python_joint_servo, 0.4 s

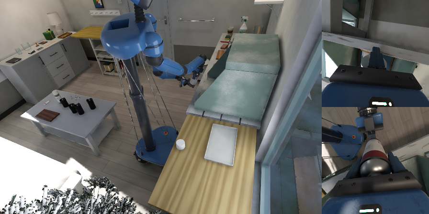R joints -42 43 48 17 -92 88, 475 223 980, -21 20 -96, 71 70 -1, 69. L joints 38 -2 63 77 -77 -115, 450 238 849, 65 -69 -30, 72 69 -2, 0. Torso joints 801. Base. Camera 65 -1308 1993, 0 75 -66, 99 -11 -12
right.servo_j([-0.727, 0.748, 0.842, 0.298, -1.612, 1.528])
right.gripper.move(0.069)
left.servo_j([0.668, -0.036, 1.108, 1.337, -1.350, -2.010])
left.gripper.move(0.000)
torso.move(0.801)
base.move(0.000, 0.000, 0.000)

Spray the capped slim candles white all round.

right.servo_j([-0.741, 0.709, 0.868, 0.285, -1.577, 1.541])
right.gripper.move(0.067)
left.servo_j([0.664, -0.039, 1.142, 1.378, -1.379, -2.006])
